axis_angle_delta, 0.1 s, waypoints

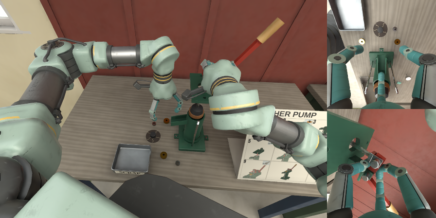R 539 83 400, 91 32 -26, 25 7 97, 13, tips 0 -33 148, 3 -2 143, -6 -2 142. L 479 225 199, 0 0 -100, 61 79 0, 92, tips 0 54 146, 47 -27 146, -46 -27 146. Base. Head 26 48. Camera 101 37 673, 60 29 -75, 44 -90 0

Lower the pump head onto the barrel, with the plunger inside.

right position: -0.1 -0.1 0.4; rotation: -0.60 -0.79 -0.11 0.7; gripper: 2.6; thumb: 0.0 3.8 -1.9; index: -2.9 -1.4 -2.9; middle: 3.0 -1.1 -2.6
left position: -0.1 0.1 0.0; rotation: 0.76 -0.65 0.00 0.1; gripper: 9.2; thumb: 0.0 0.0 0.0; index: 0.0 0.0 0.0; middle: 0.0 0.0 0.0
base: 0.0 0.0 0.0
head: 0.4 -0.1
